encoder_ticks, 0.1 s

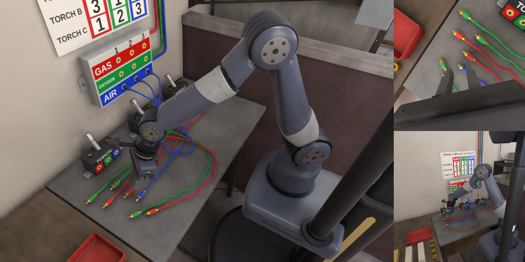R joints -35 35 91 10 34 -25, 468 316 99, 22 28 -94, 79 -61 0, 28. Torso joints 462. Base. Camera 88 620 748, 35 -63 -69, -86 -51 3
1647,2449,3084,2165,2438,1767,28,462,0,0,2048

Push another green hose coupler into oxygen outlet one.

1603,2479,3090,2194,2409,1716,28,462,0,0,2048
